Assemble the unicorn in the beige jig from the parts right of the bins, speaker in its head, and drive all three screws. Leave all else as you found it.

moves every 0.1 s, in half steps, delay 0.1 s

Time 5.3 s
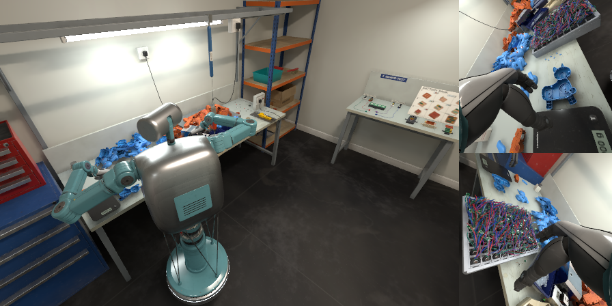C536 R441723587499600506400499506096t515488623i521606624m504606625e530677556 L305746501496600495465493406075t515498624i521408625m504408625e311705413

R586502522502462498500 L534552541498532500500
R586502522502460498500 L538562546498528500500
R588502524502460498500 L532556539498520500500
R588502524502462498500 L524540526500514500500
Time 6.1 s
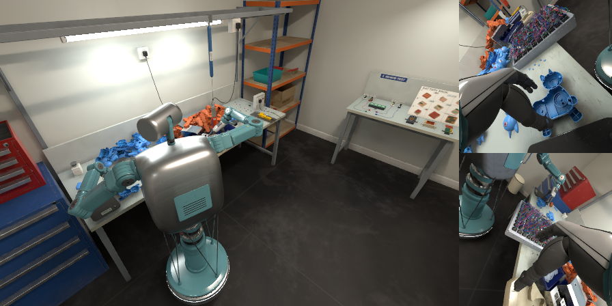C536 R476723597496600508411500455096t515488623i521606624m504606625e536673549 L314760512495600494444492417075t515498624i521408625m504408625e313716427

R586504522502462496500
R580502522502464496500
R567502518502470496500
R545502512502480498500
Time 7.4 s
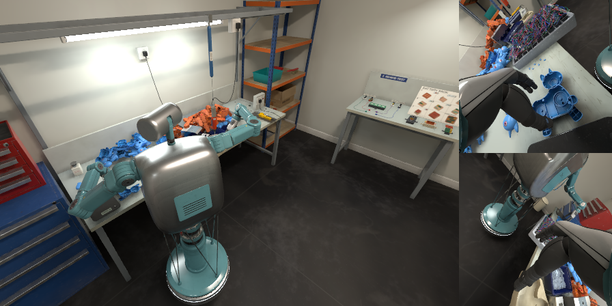C536 R498723603495599509431503427096t515488623i521606624m504606625e533675552 L313761512495600494444492417074t515498624i521409625m504409625e313716427

L502546498t500494500i500505500m500505500
L500544498t500495500i500505500m500505500
L500534500t500495500i500505500m500505500
L500522500t500495500i500505500m500505500
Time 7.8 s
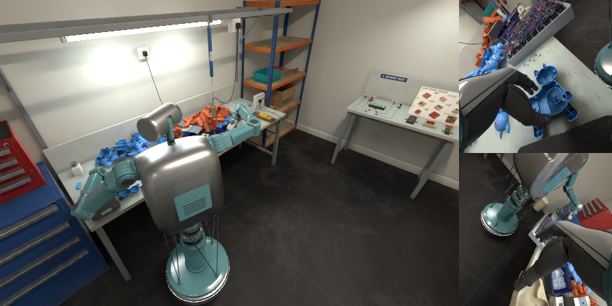C536 R498723603495599509431503427096t515488623i521606624m504606625e533675552 L314771511495600494444492417059t515490624i521416625m504416625e316720427

L500512500t499500500i500501500m499500500
Lt500494500i500503500m500501500
Lt501493500i500504500
L500498500
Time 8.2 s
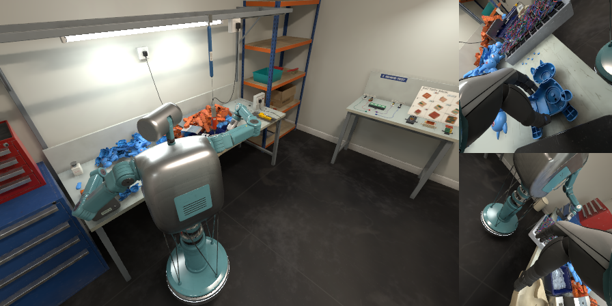C536 R498723603495599509431503427096t515488623i521606624m504606625e533675552 L314772511495600494444492417058t515490624i521417625m504417625e316720427

L500474500i500503500
L500444500500498500500
L500416500t500493500i500505500m500504500
L502404498t500493499i500506499m500505499
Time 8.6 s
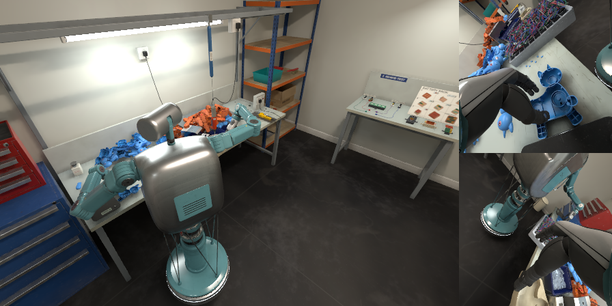C536 R498723603495600509431503427096t515488623i521606624m504606625e533676552 L314764511494600494445492417050t516484624i521420625m504418625e315718427

L512408501500494500500t499498500i500504500m500505500
L512446501t499497500i500504500m500505500
L508482501i500504501m500504501
Li500504500m500505500
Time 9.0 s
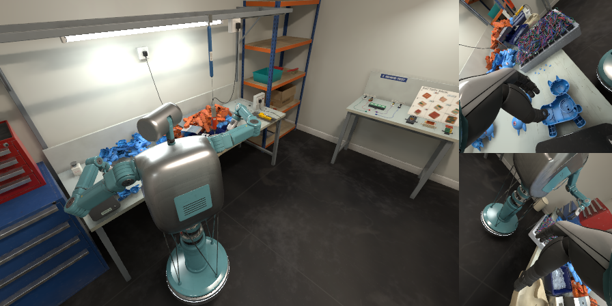C536 R498723603495599509431503427096t515488623i521606624m504606625e533675552 L316749511494600494447491415038t515479624i521427625m504425625e311712427

Lt500497500i500505500m500505500
L500500500t500497500i500505500m500506500
Lt500497500i500505500m500505500
Lt500497500i500505500m500505500
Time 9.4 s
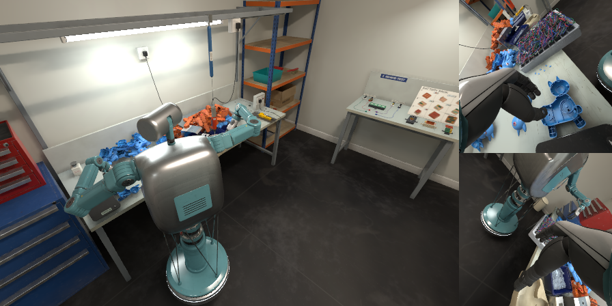C536 R498723603495599509431503427096t515488623i521606624m504606625e533675552 L316749512494600494447492415029t515476624i521433625m504431626e311712427

Lt500497500i500505500m500506500
Lt500496500i500505500m500505500
Lt500496500i500505500m500505500
Lt500496500i500505500m500506500
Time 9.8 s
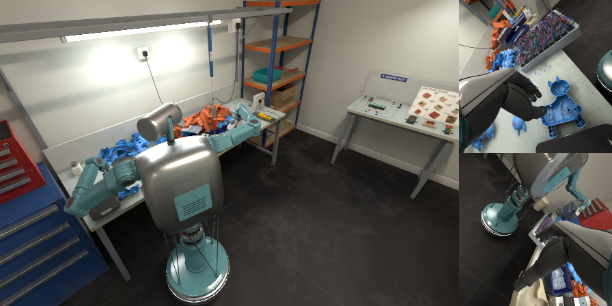C536 R498723603495599509431503427096t515488623i521606624m504606625e533675552 L316749512494600494447492415019t515472624i521439625m504437626e311712427

Lt500496500i500505500m500506500
Lt500496500i500506500m500506500
Lt500496500i500506500m500506500
Lt500496500i500506500m500506500
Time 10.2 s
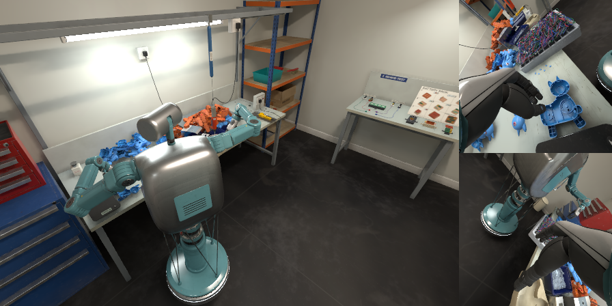C536 R498723603495599509431503427096t515488623i521606624m504606625e533675552 L316749512494600494447492415007t515467624i521445626m504445626e311712427

Lt500496500
Lt500496500m500503499
L500506500t500503500i500490499m500490499
L498516500500502500500t500510500i500483500m500484500
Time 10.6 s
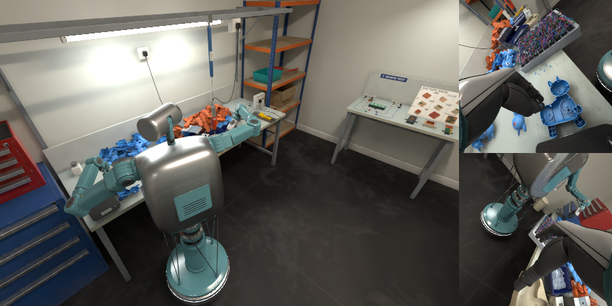C536 R498723603495599509431503427096t515488623i521606624m504606625e533675552 L316749512494600494447492415001t515464624i521448626m504447625e311712427

L496526498t500515500i500478500m500481500
L496528498500504500500t500518500i500480500m500481500
L496528498t500518500i500482500m500481500
L498526498500504500500t500519500i500483500m500481500
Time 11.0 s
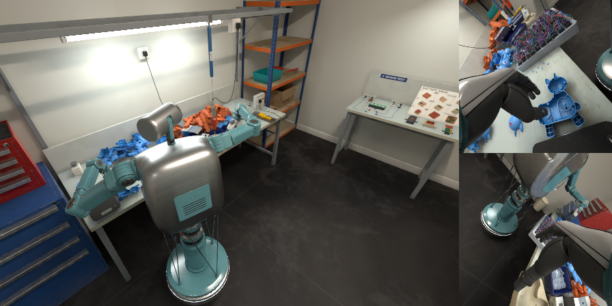C536 R498723603495599509431503427096t515488623i521606624m504606625e533675552 L315755511494600494446492417045t515483624i521423626m504423625e312714426

L496528498t500517500i500485500m500484500
L496528500500504500500t500511500
L496528500
L496526500498504500500
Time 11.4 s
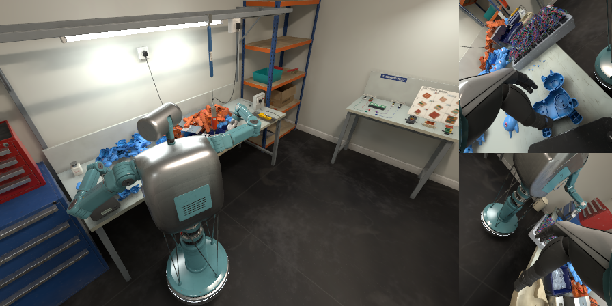C536 R498723603495599509431503427096t515488623i521606624m504606625e533675552 L314760511494600494443492418075t515498625i521408626m504408625e313715426

L496526498
L496526498500502500500
L498530498500502500500
L500532500
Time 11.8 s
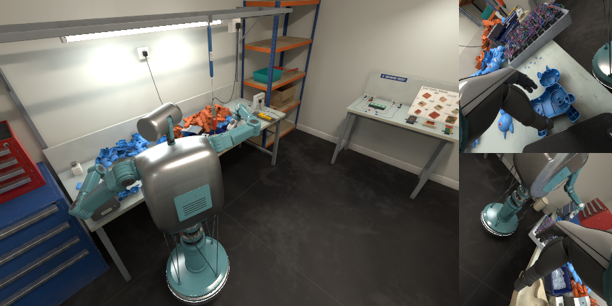C536 R498723603495599509431503427096t515488623i521606624m504606625e533675552 L313767510494600493442491419077t515499624i521408626m504407625e314717427

L500530502
L500526500
L500518498
L500510500
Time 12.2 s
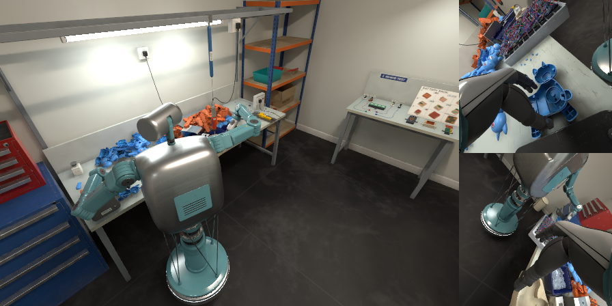C536 R498723603495599509431503427096t515488623i521606624m504606625e533675552 L313772510494600493442491419077t515499625i521408626m504407625e316719427

hold
hold
hold
L498498498t500495500i500504500m500505500
L498500498
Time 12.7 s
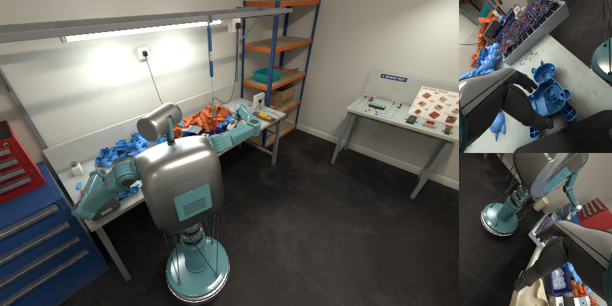C536 R498723603495599509431503427096t515488623i521606624m504606625e533675552 L313772510494600493442491419075t515499625i521408626m504408625e316719427

Lm500505500
Lt500496500i500503500m500505500
Lt500496500i500504500m500505500
Lt500496500m500505500
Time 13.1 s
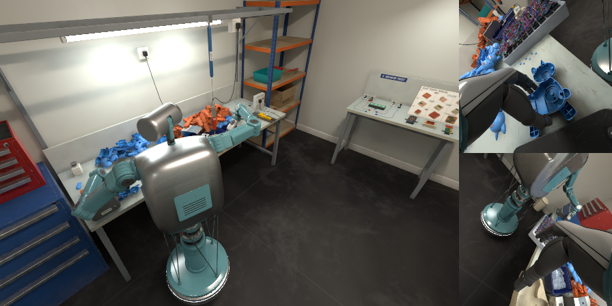C536 R498723603495599509431503427096t515488623i521606624m504606625e533675552 L313773510494600493442491419066t515494625i521413626m504414625e316719427

Lt500496500i500504500m500505500
Lt500496500i500504500m499500500
Lt500501500i500504500m500499500
Lt500497500i500501500m500502500
Lt500490500i500505500m500505500
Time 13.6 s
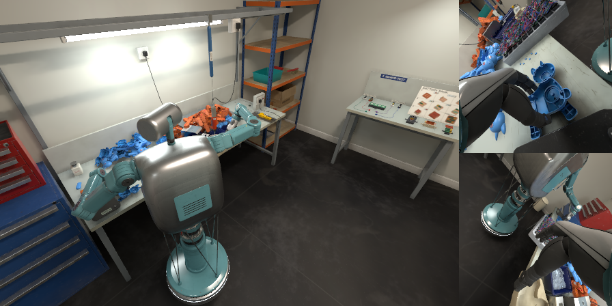C536 R498723603495599509431503427096t515488623i521606624m504606625e533675552 L313773510494600493442491419061t515492624i521417626m504416625e316719427

L500496500t501483499i500509499m500506499
L500474500t501482498i500510499m500506499
L500446500t501482498i500511499m500507499
L500420500m500508499
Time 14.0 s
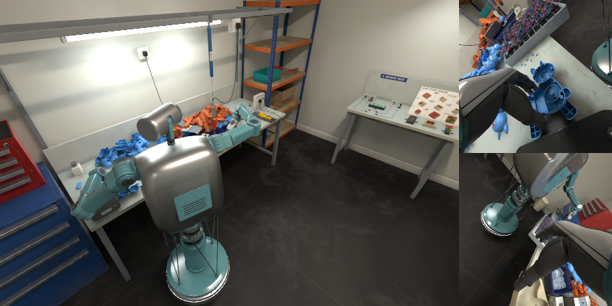C536 R498723603495600509431503427096t515488623i521606624m504606625e533675552 L313767510494600493442491419057t515489624i521417625m504417625e314718427

L502404500500498500500i500511499
L514400503500492498500
L527406507500486498500
L543430510502476500500
